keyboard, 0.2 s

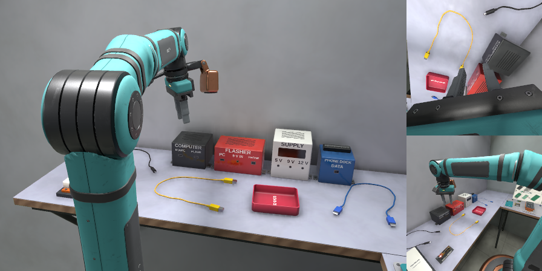R -60 335 1040, 14 99 6, -39 0 92, 36. Camera 543, 0 36 93, 100 0 0

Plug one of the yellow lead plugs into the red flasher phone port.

> d33 f33 s9 e12 l2
